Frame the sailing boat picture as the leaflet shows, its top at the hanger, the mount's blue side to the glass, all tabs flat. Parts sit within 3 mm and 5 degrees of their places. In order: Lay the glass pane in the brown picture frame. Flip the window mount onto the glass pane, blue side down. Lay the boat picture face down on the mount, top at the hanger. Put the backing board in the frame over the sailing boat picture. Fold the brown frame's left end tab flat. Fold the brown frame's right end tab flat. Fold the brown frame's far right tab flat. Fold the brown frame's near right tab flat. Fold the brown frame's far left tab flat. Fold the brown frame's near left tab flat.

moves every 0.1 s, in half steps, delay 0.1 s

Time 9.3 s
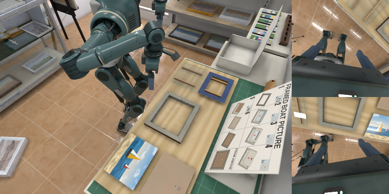C551 R509642390500600500485500401110e438609376 L520633485500600500483500401110e537575558

hold
B500499499
B499495496
B497491492
B495486487
B494481483
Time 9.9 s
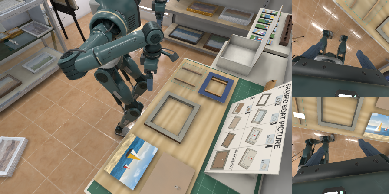C551 R507642388500600500484500401110e436609375 L519633483500600500482500402110e537575555

B493477479
B491473476
B490470473
B489467470
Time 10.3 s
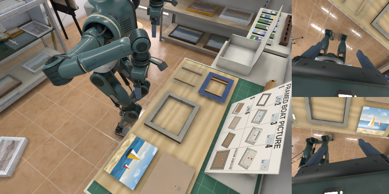C551 R495642376500600500478500402110e423609367 L513633470500600500477500403110e535575542

B488465468
B488463466
B488463466
B487462465
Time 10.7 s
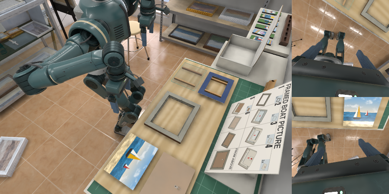C551 R475642359500600500469500405110e403609357 L502633451500600500468500405110e530575520

B487462465
B487462466
B488464467
B489466469
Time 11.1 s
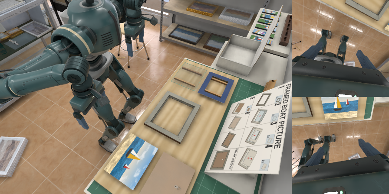C551 R451642343501600500460500409110e379609348 L487633432500600500458501409110e523575497

B490468471
B490471473
B491475476
B493479480
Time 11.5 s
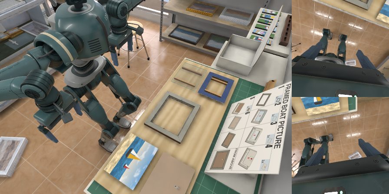C551 R430642331501600500452500412110e359609343 L474633416500600500450501413110e515575479

B495482485
B496487488
B497491492
hold
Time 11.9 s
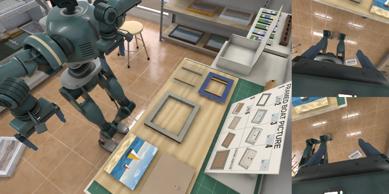C551 R417642325501600500448500415110e347609340 L465633408500600500446501416110e509575468

hold
hold
R535510517520500482500 L530514504485486497500
R571520536540500464500 L561528507468468495500
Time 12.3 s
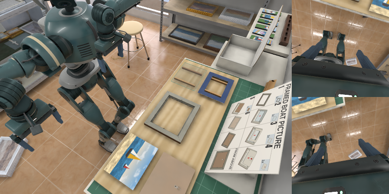C551 R416642325500600500447500415110e345609340 L464633407500600500446500416110e509575467

R604526552546498459500 L601538508447454500500
R624528559540498461500 L627542510431448504500
R630530560527500471500 L636544514423450513500
R624530559513500482500 L632542516419458520500
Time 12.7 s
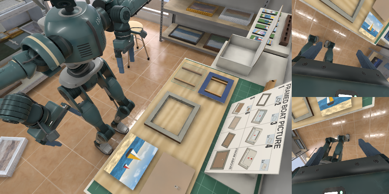C551 R435647334526592529453538420110e350615336 L483641409506594466473469409110e519581490

R615530555496500493500 L626538517422468525500e516628677
R610528549485502502500 L624534520428478527500e488630663
R600528545475504509500e643556477 L618534526435486527500e467608630
R591526541471504514500e643532489 L606534530443492525500e462572592
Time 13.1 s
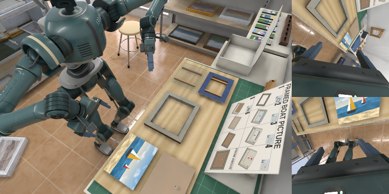C551 R460653346532590529455542421110e373633327 L509649412505563422503422437110e524606527

R565516530475502512500 L575522524460496518500
R539510517483502510500 L550512516475496509500
R524506510488502507500e548496503 L533506509487496505500
R525506511488502507500e539486501 L528510509489498504500
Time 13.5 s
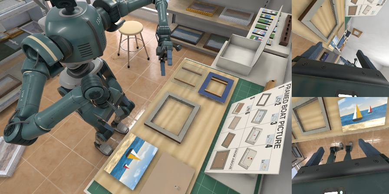C551 R475657353524596512451523416110e397638326 L526654416501537407518408464110e518616540

R526504513487502505500e540484503 L527510512489500504500
R526504513488502507500e540482503 L527512512490500506500
R525504511488502507500e541480504 L528512514490500506500
R527506512484502509500e547476506 L538520522488498507500
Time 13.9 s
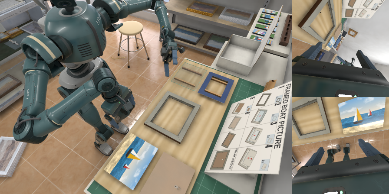C551 R480658355520598503449513415110e406635326 L532656419501529404522407471110e516627543

R531506515483502510500e557474512 L547526531488496507500
R525502511486502508500e542480509 L550530541490490506500
R510500506e522488506 L550532548494484501500
L545534555503474498500
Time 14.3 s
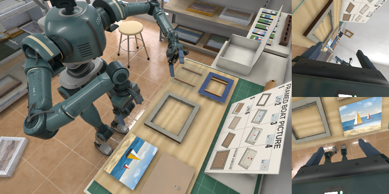C551 R486659358513599492447500415110e416630328 L541661425503521402527406480110e511637547

L538534559510466494500
L526530554512462493500
L516526549514462492500
L511520544514462492500
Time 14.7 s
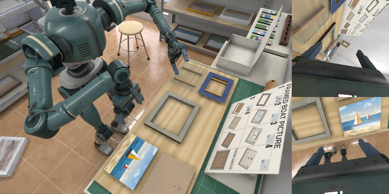C551 R486659358513599491447500415110e416629328 L549668436525526407528406482110e506634554

L510518547514458492500
L509524561520444491500
L506524572525434491500
L501518568523438492500
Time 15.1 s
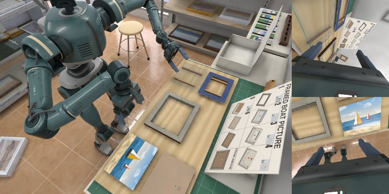C551 R486659358513599492447500415110e416629328 L551672447555533423529406481110e503628557

L500510550515452494500e517506486
L500504525507474496500e514504488
hold
hold
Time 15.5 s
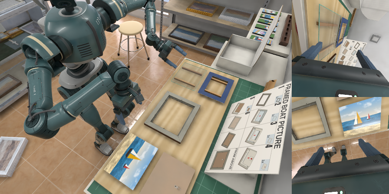C551 R486659358513599492447500415110e416630328 L552675457578537450532407480110e505629555

hold
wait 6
R499500498
hold
hold
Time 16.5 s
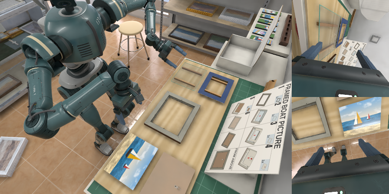C551 R486659358513599492447500415110e416629328 L552675457578538451532407480110e505629555

hold
L499512498495500491500
L497522499489500481500
L495528498486502478500
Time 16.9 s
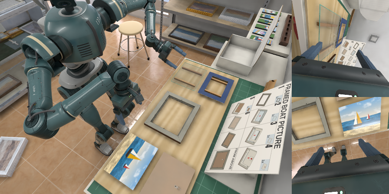C551 R486659358513599492447500415110e416629328 L551677457580533450528406482110e505630555

L495526498486502478500
L498524497490502487500
L503520496
L510512494
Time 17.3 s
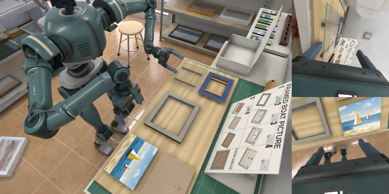C551 R486659358513599492447500415110e416629328 L551682457583519447516402490110e507635552

L517506490
L524506486
L526506485
L519506489
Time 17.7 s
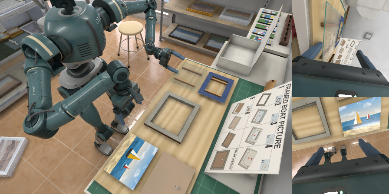C551 R485659358513599492447500415110e416629328 L553682455582520447517402490109e507636551

hold
hold
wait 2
L509504495500500500460
L509502495501500502460
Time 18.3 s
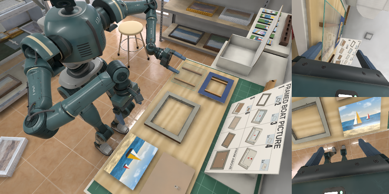C551 R485659358513599492447500415110e416630328 L554682455582520447517402489109e508637551

L507500496501500502460
L502498499504500503460
L500502500505500504460
L500504500503500505460
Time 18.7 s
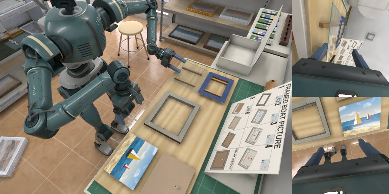C551 R486659358513599492447500415110e416629328 L555683454582524447520403487074e508636550

L498504501503500505460
L498502501503500505460
L500504500503500505460
L500504500503500505460
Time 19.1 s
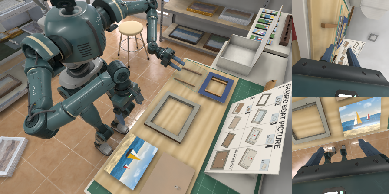C551 R486659358513599492447500415110e416629328 L555683454581528448524404485038e508636550

L501504502503500505466
L501504502503500505500
L500502500
hold
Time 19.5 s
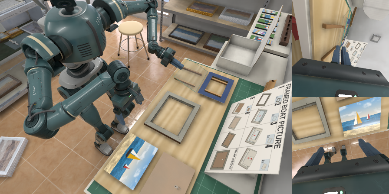C551 R486659358513599492447500415110e416629328 L555684454579532448527405483003e508635551

hold
hold
L499490498
L497478495
L492460486
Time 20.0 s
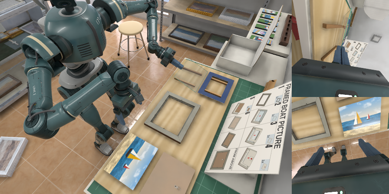C551 R486659358513599492447500415110e416629328 L555684454579532448527405483001e508635551

L486450476
L475456452e527506467
L465470428500498500500e553512434
L454484404e567522399
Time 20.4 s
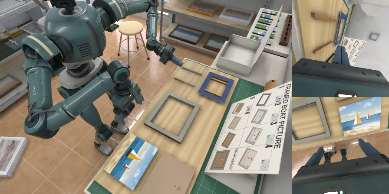C551 R486659358513599492447500415110e416630328 L552675449579532449528405483001e511634548

L445492393e565530374
L439498387499500498500e558530358
L439498387e550508344
L441498386e539482332
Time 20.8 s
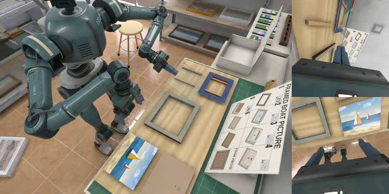C551 R486659358513599491447500415110e416630328 L541673428580533450528406483001e524640523

L441498386e523462327
L444500391e502458334
L445500398e486454348
L452504410497500499500e476460371
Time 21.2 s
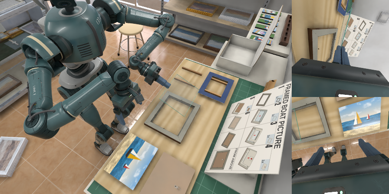C551 R486659358513599491447500415110e416629328 L529674404580533450528406483001e529634488

L458506425e470482400
L471506448
L482506469
L492502486
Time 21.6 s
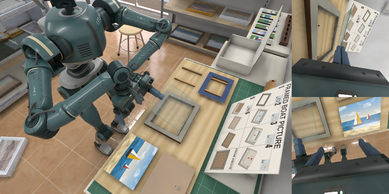C551 R486659357513599492447500415110e416630328 L520675388581532450528405483001e524629466

hold
L499498498
hold
L500500500
hold
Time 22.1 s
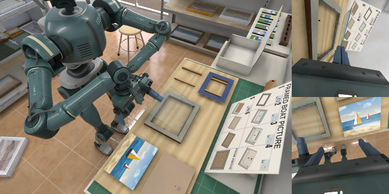C551 R486659358513599492447500415110e416630328 L519675386580532450528405483001e523630465

hold
L503506501
L505514502502502499500
L506518503
L505518504499502498500
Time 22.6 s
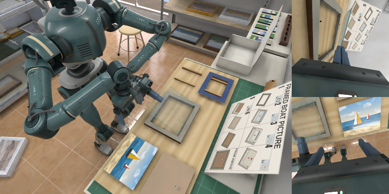C551 R486659358513599492447500415110e416630328 L520677387580533450528406483001e523630465

L503524501
L502528499
L502524499
L503518498
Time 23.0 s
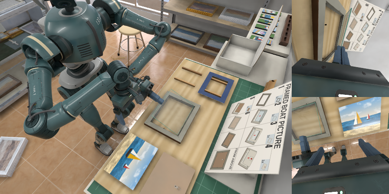C551 R486659358513599492447500415110e416630328 L521682387580532449527405483001e523633465

L503510498
L505504497501500502510
L503502498502500503508
L502502499506500506509
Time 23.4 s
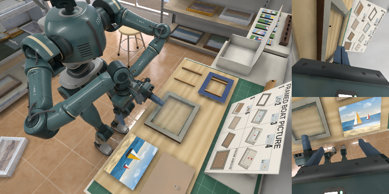C551 R486659358513599492447500415110e416630328 L521685386579533449528406482005e522634465

L498504501507500508500
L498504501505500509500
hold
hold
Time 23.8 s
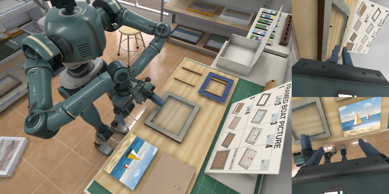C551 R486659358513599492447500415110e416630328 L521685386578539450533408479014e523633466

hold
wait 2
L500502500501500502503
L502504499503500505513
L503506501505500509500
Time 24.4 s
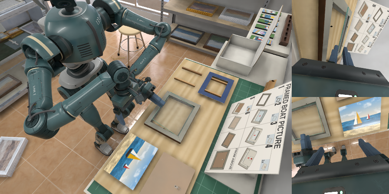C551 R486659358513599492447500415110e416630328 L521686386577540450534408478021e523633466

L503508501509500511510
L502510499510500513500
L503508498507500512500
L500504500504500507500
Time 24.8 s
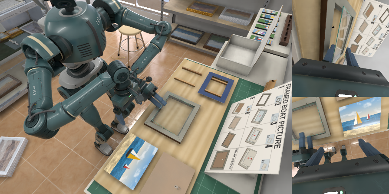C551 R486659358513599492447500415110e416630328 L522687386573549453541413473036e524632467

L497502502
L491498505
L488496507
L484492509
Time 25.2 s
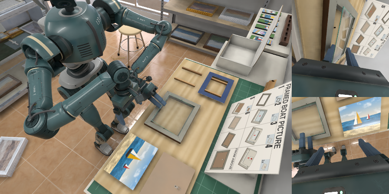C551 R486659358513599492447500415110e416630328 L521688387572551453543414472035e524632468

L483490510
L488494507
hold
hold
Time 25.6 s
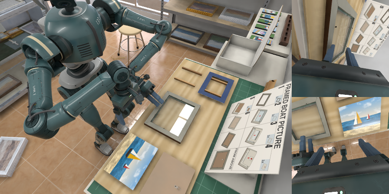C551 R486659358513599492447500415110e416630328 L518686389572551453543414472035e524632468

L524482514498500497512
L550464532496498493525
L578454550495498491500
L594454562494500490522
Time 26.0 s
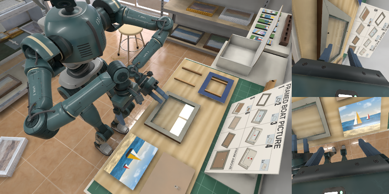C551 R486659358513599492447500415110e416630328 L525681393574548453540412474055e526629472

L602458569494500490500
L603464571495498491517
L605474570496498493500
L605482570497500495517
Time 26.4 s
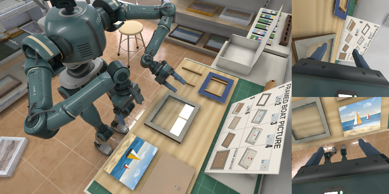C551 R486659358513599492447500415110e416630328 L546673407577541452535409478085e531621494

L606490571498500497500
L607496573498500497516
L608506575
L606514571
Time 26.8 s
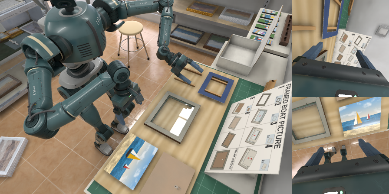C551 R486659358513599492447500415110e416630328 L569671422578538451532407480110e529618514

L589522560
L566524545
L537516525
L512506509
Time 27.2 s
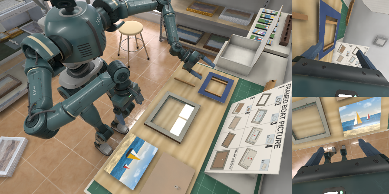C551 R486659358513599492447500415110e416630328 L586675433578538451532407480110e526620524

hold
hold
hold
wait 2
L497508499492500490500
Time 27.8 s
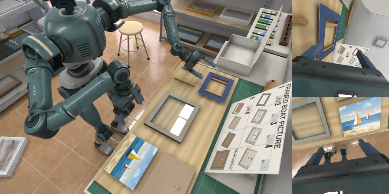C551 R486659358513599492447500415110e416630328 L587676434578538451532407480110e526620525

L493516499488500482500
L492524502486500478500
L494520501486500478500
L495522498492502486500
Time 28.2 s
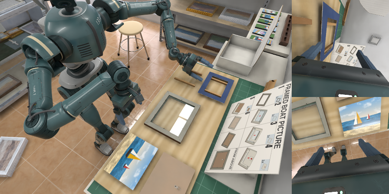C551 R486659358513599492447500415110e416630328 L586679434582524448520403488110e526626525

L501520497
L510512494
L515504489
L520502487
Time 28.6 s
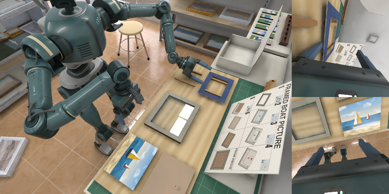C551 R485659358513599492447500415110e416630328 L586682433583519447516402490110e526631523

L520502487
L514502492
hold
hold
